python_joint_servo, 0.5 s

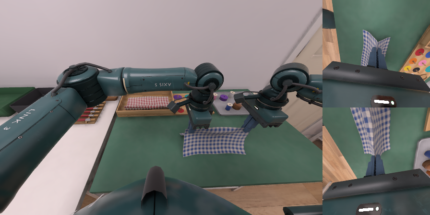R joints 92 80 -85 123 -86 96 -47, 356 -342 103, 0 -1 -100, 100 0 0, 2. L joints 94 -7 -87 86 -86 93 3, 358 -128 104, 0 0 -100, 100 0 0, 2. Torso joints 281. Base. Camera 113 -4 437, 75 -3 -66, -4 -100 0
right.servo_j([1.603, 1.392, -1.483, 2.143, -1.506, 1.672, -0.819])
right.gripper.move(0.002)
left.servo_j([1.640, -0.120, -1.525, 1.503, -1.506, 1.615, 0.054])
left.gripper.move(0.002)
torso.move(0.281)
base.move(0.000, 0.000, 0.000)

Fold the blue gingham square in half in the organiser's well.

right.servo_j([1.685, 1.326, -1.395, 2.098, -1.410, 1.802, -0.781])
right.gripper.move(0.000)
left.servo_j([1.725, -0.097, -1.447, 1.488, -1.442, 1.691, 0.026])
left.gripper.move(0.005)
